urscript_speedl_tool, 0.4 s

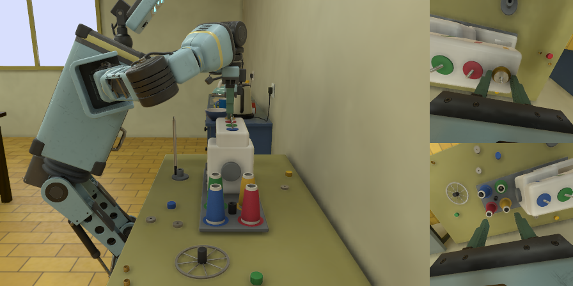R 46 173 1017, 0 100 0, 4 0 100, 56. L 61 254 1332, 0 100 0, 3 0 100, 40. Base. Camera 517, 0 27 96, 100 0 0

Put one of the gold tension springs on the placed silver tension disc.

speedl(in_tool([0.000, 0.000, 0.000, 0.00, 0.00, 0.00]), a=5) # right
rq_move(126) # right
speedl(in_tool([-0.033, 0.048, -0.089, 0.00, -0.01, -0.02]), a=5) # left
rq_move(185) # left
set_base([0.000, 0.000, 0.000])
